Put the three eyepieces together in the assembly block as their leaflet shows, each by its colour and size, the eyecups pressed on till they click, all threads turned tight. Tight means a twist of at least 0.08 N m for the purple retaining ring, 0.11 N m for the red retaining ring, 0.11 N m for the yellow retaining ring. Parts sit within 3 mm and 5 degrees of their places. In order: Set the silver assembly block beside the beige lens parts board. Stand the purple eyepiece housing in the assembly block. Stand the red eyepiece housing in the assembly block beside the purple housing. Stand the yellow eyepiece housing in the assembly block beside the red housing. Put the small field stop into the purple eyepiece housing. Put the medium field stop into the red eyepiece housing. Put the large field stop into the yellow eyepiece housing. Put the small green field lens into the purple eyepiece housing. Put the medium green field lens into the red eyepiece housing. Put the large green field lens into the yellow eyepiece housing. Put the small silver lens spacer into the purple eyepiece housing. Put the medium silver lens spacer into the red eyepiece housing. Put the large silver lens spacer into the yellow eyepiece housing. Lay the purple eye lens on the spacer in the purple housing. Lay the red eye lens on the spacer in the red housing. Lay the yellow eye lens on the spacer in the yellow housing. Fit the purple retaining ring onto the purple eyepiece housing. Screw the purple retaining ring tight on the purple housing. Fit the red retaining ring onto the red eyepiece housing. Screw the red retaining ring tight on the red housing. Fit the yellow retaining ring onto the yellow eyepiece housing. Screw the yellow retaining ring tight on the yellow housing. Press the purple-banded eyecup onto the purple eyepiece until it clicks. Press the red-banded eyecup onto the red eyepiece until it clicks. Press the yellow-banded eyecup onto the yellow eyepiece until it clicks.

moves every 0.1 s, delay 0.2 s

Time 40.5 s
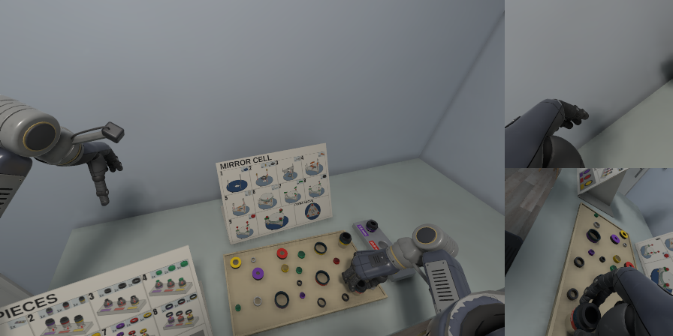C540 R579668322500600500400500506029t514525624i525569626m506569625r490540561l479540555e590628251 L418589345500600500524500403096t515512623i521394624m504394625r487393622l472396602e387584268

R499490499r500501497l500500498
R501482500
R502474501500501500500
R506470505500504500500r499501498l500501499
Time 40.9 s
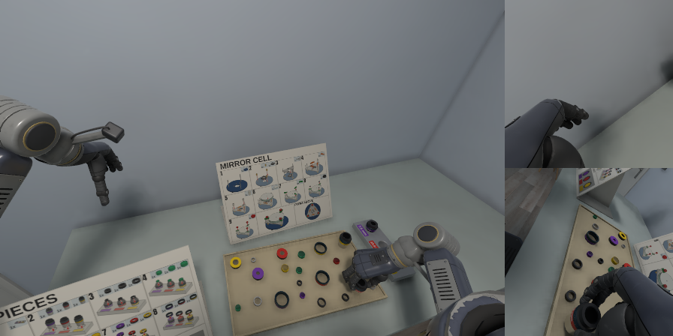C540 R579664322500600500400500506029t514525624i525569626m506569625r490541558l479540552e591627251 L418589345500600500524500403096t515512623i521394624m504394625r487393622l472396602e387584268

R514469513500508500500
R523474521500512500500
R529485528500516500500e518485515
R532494531501518500500t503521494r500501499l500501499e515485515
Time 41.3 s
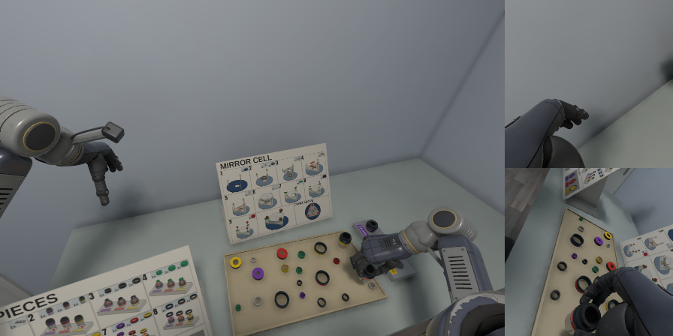C540 R585651328500600500402500518029t514525624i525569626m506569625r490542556l479541551e597622256 L418589345500600500524500403096t515512623i521394624m504394625r487393622l472396602e387584268

R532498532501518500500e511487516
R532500532500519500500e510487518
R533500531500519499500
R532502530501518499500
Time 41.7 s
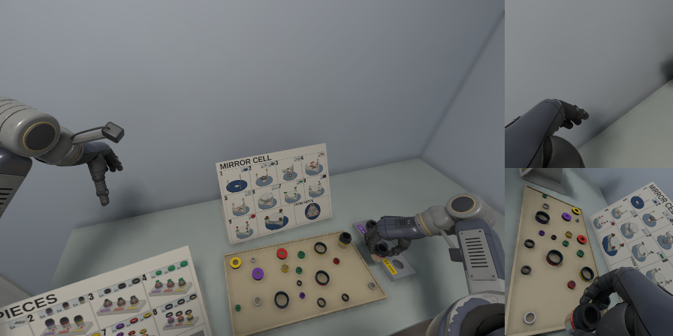C540 R599650342499600499410500544029t515525624i525569626m506569625r490543555l478542550e603616264 L418589345500600500524500403096t515512623i521394624m504394625r487393622l472396602e387584268

R531507530501517499500
R525513524501514499500
R517520516501510499500
R509522508500506499500
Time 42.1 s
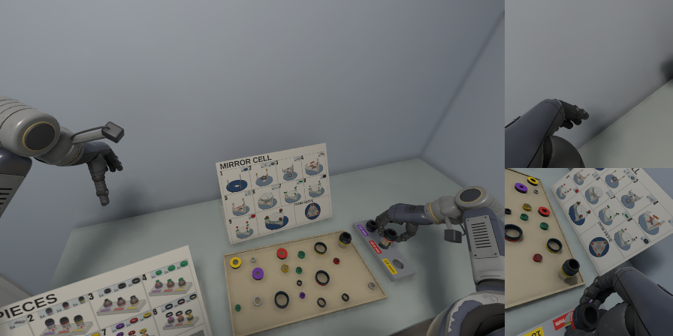C540 R612653355500600500424500565029t515525624i525569626m506569625r490543555l478542550e605611272 L418589345500600500524500403096t515512623i521394624m504394625r487393622l472396602e387584268

R503519502
R500512499
hold
hold
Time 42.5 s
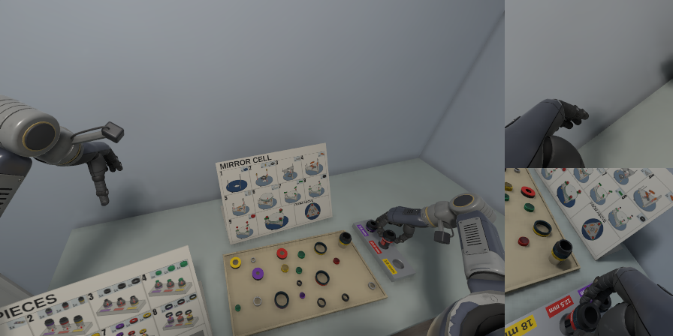C540 R615661358500600499427501569029t515525624i525569626m506569625r490543555l478542550e603612274 L418589345500600500524500403096t515512623i521394624m504394625r487393622l472396602e387584268

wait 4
R499498499
hold
hold
hold
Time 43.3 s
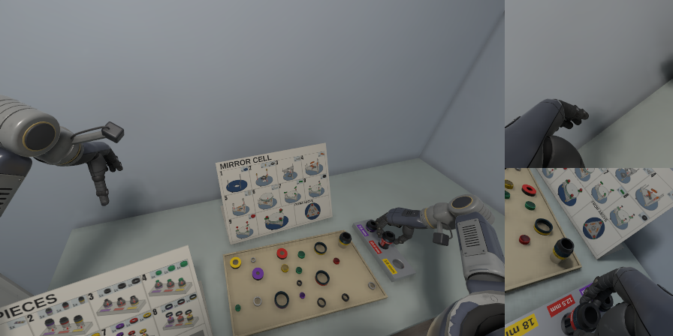C540 R614661358500600499427501569029t515525624i525569626m506569625r490543555l478542550e603612274 L418589345500600500524500403096t515512623i521394624m504394625r487393622l472396602e387584268

R499502499
R499506499
R499507499
R499506498
R499507498
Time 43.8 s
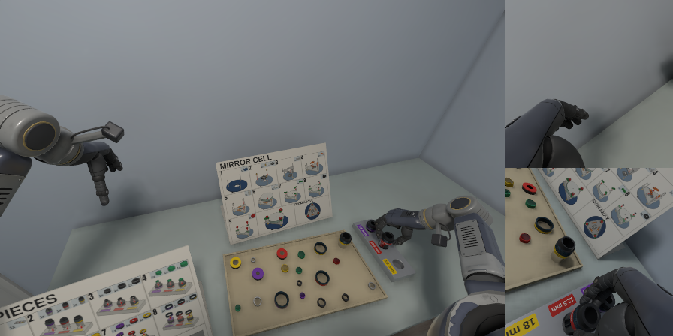C540 R614664358500600499427501569029t515525624i525569626m506569625r490543555l478542550e602613274 L418589345500600500524500403096t515512623i521394624m504394625r487393622l472396602e387584268

R500509499
R499510499
R499509499
hold
